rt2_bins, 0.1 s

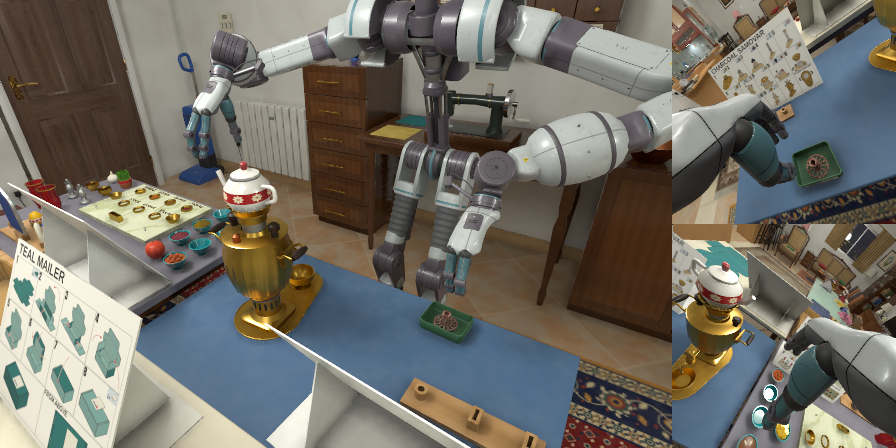R 626 -291 338, 0 0 -100, 99 16 0, 119, tips 21 -12 152, 30 127 154, 6 128 154. L 482 358 93, 1 1 -100, -99 -16 -1, 48, tips 21 -24 153, 30 -92 154, 6 -93 154. Base. Camera 1222 633 662, -66 -57 -49, -64 77 -4

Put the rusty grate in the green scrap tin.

0 128 128 128 128 128 128 0 128 128 128 128 128 128 128 128 128 128 130 133 128 128 128 150 128 128 128 128 128 128 128 128 128 128 128 128
